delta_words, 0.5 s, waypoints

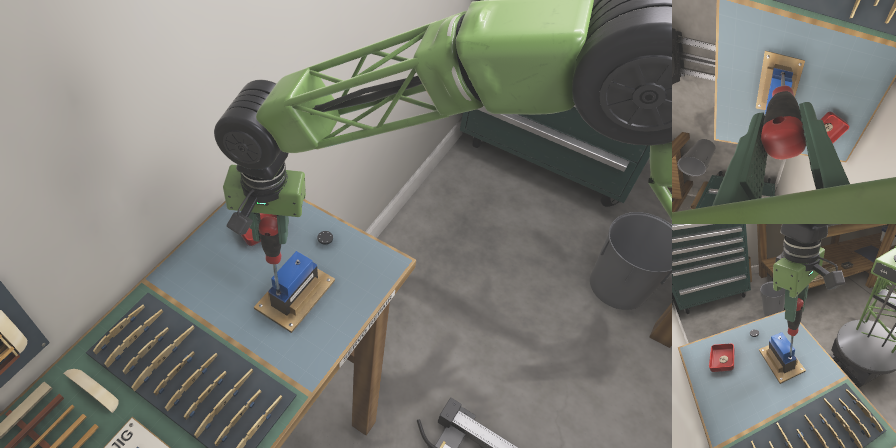R -111 798 596, -2 100 -1, -99 -2 13, 31. Base. Camera 1886, -1 79 62, 100 1 0

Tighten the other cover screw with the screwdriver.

R down 4 cw 27 close 29 B500500500
